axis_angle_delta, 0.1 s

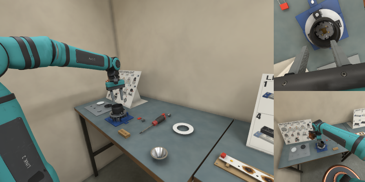R 485 254 129, 0 -3 -100, -100 8 0, 48. Camera 176 -485 399, 51 81 -28, 83 -55 -11

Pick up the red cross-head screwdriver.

position: 2.3 -3.5 0.4; rotation: -0.17 0.02 -0.99 12.2; gripper: 4.8
